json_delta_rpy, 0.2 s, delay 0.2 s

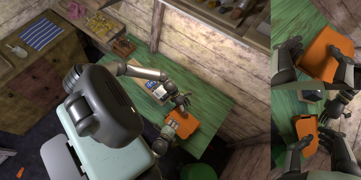R 397 -52 180, 76 30 -58, 58 9 81, 12, tips 0 -16 145, 23 14 146, 0 14 146, -23 14 146. L 563 -24 105, 23 -70 -68, -67 -62 41, 75, tips 0 47 145, 23 -46 147, 0 -46 147, -23 -43 147. Base. Camera 83 -133 1212, 22 35 -91, 83 -56 -1

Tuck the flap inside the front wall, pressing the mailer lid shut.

{"right": {"position": {"x": -1.0, "y": 0.4, "z": 0.8}, "grip": 0.11}}
